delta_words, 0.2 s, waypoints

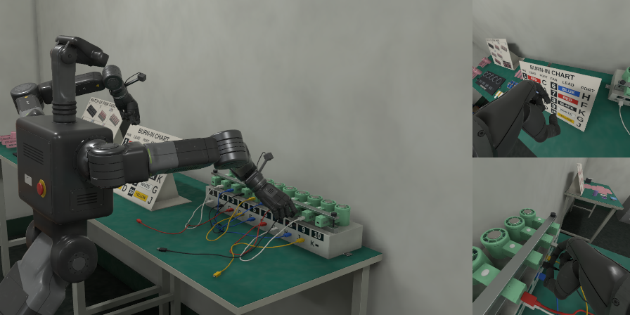R 175 677 1888, 34 88 32, 69 0 -73, 2, tips 18 34 106, 20 57 108, 7 45 63, -10 43 56, -22 42 51. L -370 455 2265, 28 96 -11, -3 -10 -99, 13, tips 17 -27 107, 17 -67 108, 7 -43 74, -10 -40 66, -22 -40 59. Base. Camera 776, 0 25 97, 100 -1 0

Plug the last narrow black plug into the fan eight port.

R right 3 away 4 cw 1 close 2t502511494i501489493m500500499r499500500l500500500 L open 1t500500500i500500500m500500500r500500500l500500500 B500500500
